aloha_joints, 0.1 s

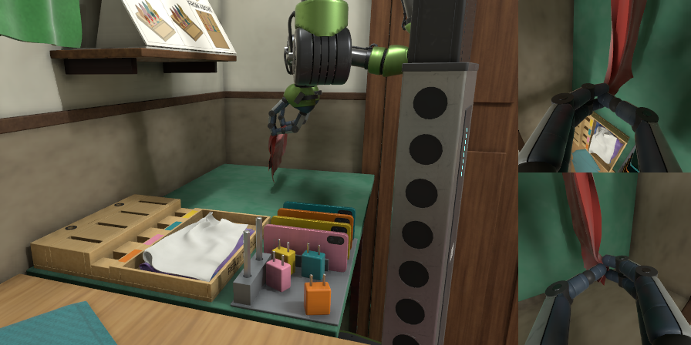R joints -6 -26 125 -1 -104 -14, 362 -176 185, 54 20 -82, 77 28 57, 0, tips 0 -6 141, 12 5 146, -12 7 145. L joints -58 -15 117 5 -103 80, 295 2 183, 53 20 -83, -77 -28 -57, 0, tips 0 -1 139, 12 -3 143, -12 -4 144. Torso joints 804. Base. Camera -253 971 350, 51 -82 -25, -85 -53 -1
[-1.020, -0.255, 2.035, 0.096, -1.802, 1.397, 0.00, 0.000, -0.001, 0.139, 0.012, -0.003, 0.143, -0.012, -0.004, 0.144, -0.103, -0.451, 2.181, -0.021, -1.812, -0.252, 0.00, 0.000, -0.006, 0.141, 0.012, 0.005, 0.146, -0.012, 0.007, 0.145, 0.804, 0.000, 0.000, 0.000]

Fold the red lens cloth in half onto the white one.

[-1.021, -0.255, 2.035, 0.096, -1.802, 1.397, 0.00, 0.000, -0.013, 0.132, 0.012, 0.010, 0.136, -0.012, 0.010, 0.136, -0.102, -0.451, 2.181, -0.022, -1.812, -0.252, 0.00, 0.000, 0.010, 0.132, 0.012, -0.013, 0.136, -0.012, -0.009, 0.137, 0.804, -0.017, 0.012, 0.105]
